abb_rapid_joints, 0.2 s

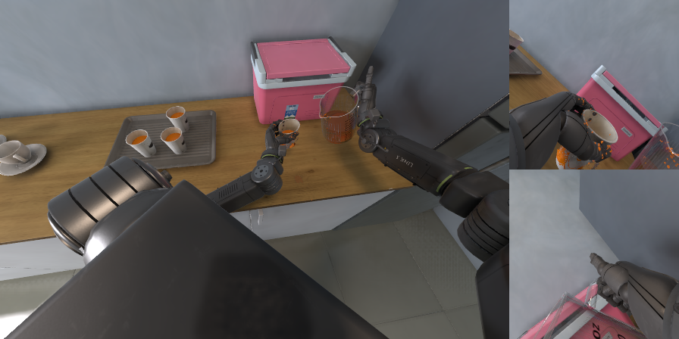R joints 82 8 -110 57 -76 -37 -116, 693 116 233, 19 98 2, 91 -19 37, 0, tips 54 81 66, 18 33 50, 4 34 46, -11 36 44, -25 39 48. L joints -4 20 -25 128 124 62 -31, 504 200 146, 97 -25 -6, -25 -97 0, 51, tips 11 -8 105, 17 -73 105, 3 -71 105, -10 -70 102, -23 -68 91. Torso joints 736. Camera 111 43 542, 43 32 -84, 60 -80 0
T_ROB_R: MoveAbsJ [82.0,7.8,-110.5,56.7,-75.9,-36.9,-115.7], vmax, fine, tool0;
T_ROB_R: g_MoveTo 0.0;
T_ROB_R: Set_thumb [54.0,80.6,66.2];
T_ROB_R: Set_index [18.2,33.1,49.6];
T_ROB_R: Set_middle [4.3,34.2,45.6];
T_ROB_R: Set_ring [-10.6,36.1,43.6];
T_ROB_R: Set_little [-24.7,38.8,47.5];
T_ROB_L: MoveAbsJ [-4.5,19.7,-25.3,128.1,124.2,61.9,-31.1], vmax, fine, tool0;
T_ROB_L: g_MoveTo 51.2;
T_ROB_L: Set_thumb [11.3,-8.2,104.6];
T_ROB_L: Set_index [16.9,-72.8,105.4];
T_ROB_L: Set_middle [2.9,-71.3,105.5];
T_ROB_L: Set_ring [-10.1,-69.6,101.7];
T_ROB_L: Set_little [-22.9,-67.8,91.5];
Set_torso [735.6];

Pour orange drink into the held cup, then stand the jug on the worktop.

T_ROB_R: MoveAbsJ [82.1,10.1,-109.2,60.0,-69.3,-34.7,-118.4], vmax, fine, tool0;
T_ROB_R: Set_thumb [53.6,80.9,66.9];
T_ROB_R: Set_index [18.9,35.6,47.9];
T_ROB_R: Set_middle [4.6,36.0,44.6];
T_ROB_R: Set_ring [-10.6,37.3,42.2];
T_ROB_R: Set_little [-24.7,38.8,46.8];
T_ROB_L: MoveAbsJ [-5.2,18.1,-22.5,128.4,120.8,66.3,-30.7], vmax, fine, tool0;
T_ROB_L: g_MoveTo 36.4;
T_ROB_L: Set_thumb [12.8,-19.4,103.8];
T_ROB_L: Set_index [17.0,-66.4,105.4];
T_ROB_L: Set_middle [3.1,-68.5,105.2];
T_ROB_L: Set_ring [-10.0,-67.9,101.6];
T_ROB_L: Set_little [-22.8,-68.2,91.5];
Set_torso [734.5];
